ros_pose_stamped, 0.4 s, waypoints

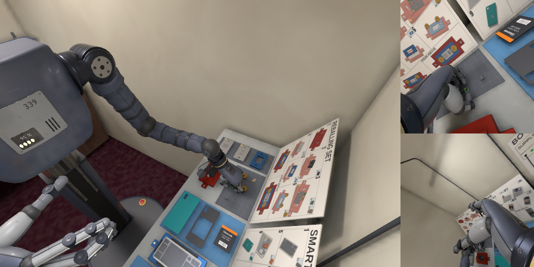R 431 -47 470, 3 100 0, 100 -3 -9, 96, tips 15 -12 123, 21 106 124, 4 106 125, -13 107 122, -28 104 102. L 514 346 -4, 1 0 -100, -100 -5 -1, 12, tips 17 -28 107, 17 -66 107, 6 -44 74, -10 -40 66, -21 -39 60. Camera 669 -42 739, -43 57 -70, 82 56 -5
right_pose: {position: {x: 0.4309, y: -0.0470, z: 0.4701}, orientation: {x: -0.528, y: -0.470, z: -0.486, w: 0.514}}
right_gripper: {position: 0.0960}
right_thumb: {thumb_x: 0.0149, thumb_y: -0.0120, thumb_z: 0.1231}
right_index: {index_x: 0.0211, index_y: 0.1057, index_z: 0.1242}
right_middle: {middle_x: 0.0039, middle_y: 0.1063, middle_z: 0.1253}
right_ring: {ring_x: -0.0125, ring_y: 0.1067, ring_z: 0.1216}
right_little: {little_x: -0.0281, little_y: 0.1044, little_z: 0.1022}
left_pose: {position: {x: 0.5143, y: 0.3460, z: -0.0042}, orientation: {x: -0.724, y: 0.689, z: -0.002, w: 0.003}}
left_gripper: {position: 0.0121}
left_thumb: {thumb_x: 0.0172, thumb_y: -0.0276, thumb_z: 0.1065}
left_index: {index_x: 0.0174, index_y: -0.0657, index_z: 0.1075}
left_middle: {middle_x: 0.0063, middle_y: -0.0436, middle_z: 0.0741}
left_ring: {ring_x: -0.0098, ring_y: -0.0401, ring_z: 0.0657}
left_little: {little_x: -0.0214, little_y: -0.0393, little_z: 0.0597}

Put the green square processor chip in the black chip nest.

right_pose: {position: {x: 0.4311, y: -0.0468, z: 0.4702}, orientation: {x: -0.528, y: -0.470, z: -0.486, w: 0.514}}
left_pose: {position: {x: 0.5146, y: 0.3461, z: -0.0041}, orientation: {x: -0.726, y: 0.688, z: -0.002, w: -0.004}}
left_gripper: {position: 0.0042}
left_thumb: {thumb_x: 0.0172, thumb_y: -0.0321, thumb_z: 0.1065}
left_index: {index_x: 0.0176, index_y: -0.0592, index_z: 0.1075}
left_middle: {middle_x: 0.0062, middle_y: -0.0439, middle_z: 0.0739}
left_ring: {ring_x: -0.0099, ring_y: -0.0402, ring_z: 0.0658}
left_little: {little_x: -0.0212, little_y: -0.0394, little_z: 0.0590}
